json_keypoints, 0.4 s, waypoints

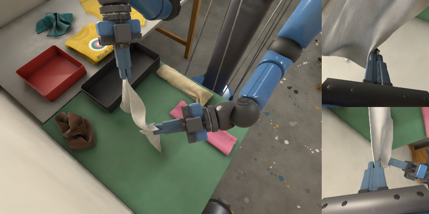R 580 -91 1126, 45 44 -78, -84 51 -19, 2. L 622 47 1039, 68 -70 -21, 55 68 -49, 2. Base. Camera 763 158 1503, -38 -28 -88, -60 80 1
{"right": {"points": [525.8, -143.1, 1219.6, 588.7, -96.2, 1128.2, 570.3, -85.0, 1123.9]}, "left": {"points": [540.6, 131.0, 1064.5, 628.3, 54.1, 1033.9, 616.3, 39.3, 1044.6]}, "base": [0.0, 0.0, 0.000]}

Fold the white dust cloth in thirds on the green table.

{"right": {"points": [535.5, -137.6, 1221.1, 599.9, -98.6, 1126.9, 580.1, -88.2, 1120.6]}, "left": {"points": [546.3, 133.7, 1088.7, 632.9, 62.2, 1044.8, 618.7, 45.2, 1050.6]}, "base": [0.1, 0.0, 0.000]}
